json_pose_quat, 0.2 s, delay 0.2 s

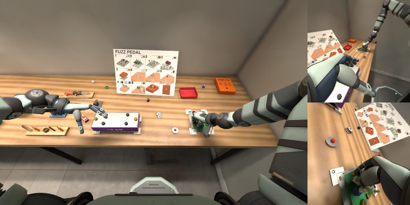R 455 -243 32, 0 0 -100, 87 50 0, 3, tips 10 29 105, 15 52 106, 6 37 61, -8 35 55. L 354 239 225, -56 -51 -66, -67 75 -1, 81, tips 13 10 103, 18 -89 104, 3 -89 105, -11 -90 102. Base. Head 0 52. Camera 130 0 644, 62 0 -79, 0 -100 0
{"right": {"position": [0.455, -0.243, 0.032], "rotation": [0.002, 0.500, 0.866, -0.001], "gripper": 0.003, "thumb": [0.010, 0.029, 0.105], "index": [0.015, 0.052, 0.106], "middle": [0.006, 0.037, 0.061], "ring": [-0.008, 0.035, 0.055]}, "left": {"position": [0.354, 0.239, 0.225], "rotation": [0.384, 0.323, -0.852, 0.151], "gripper": 0.081, "thumb": [0.013, 0.010, 0.103], "index": [0.018, -0.089, 0.104], "middle": [0.003, -0.089, 0.105], "ring": [-0.011, -0.090, 0.102]}, "base": [0.000, 0.000, 0.000], "head": [-0.001, 0.900]}

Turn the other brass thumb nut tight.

{"right": {"position": [0.454, -0.243, 0.033], "gripper": 0.010, "thumb": [0.014, 0.024, 0.105], "index": [0.012, 0.057, 0.105], "middle": [0.006, 0.037, 0.062], "ring": [-0.008, 0.035, 0.054]}, "head": [-0.002, 0.899]}
